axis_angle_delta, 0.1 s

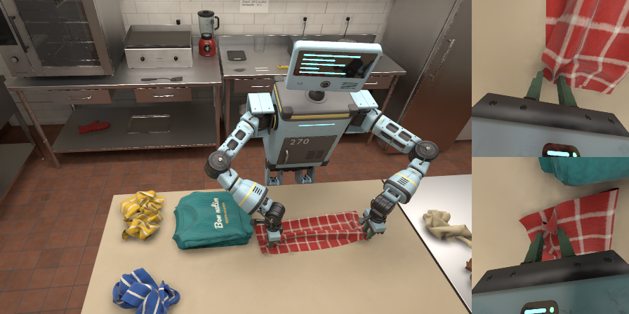R 457 -241 847, 1 0 -100, -100 -1 -1, 29. L 457 227 849, 0 0 -100, -100 0 0, 29. Base. Camera 1151 -508 2004, -74 10 -67, 11 99 3

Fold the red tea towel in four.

right position: 0.4 0.0 0.0; gripper: 3.3
left position: 0.4 0.0 0.0; rotation: -0.20 -0.04 -0.98 0.2; gripper: 3.3
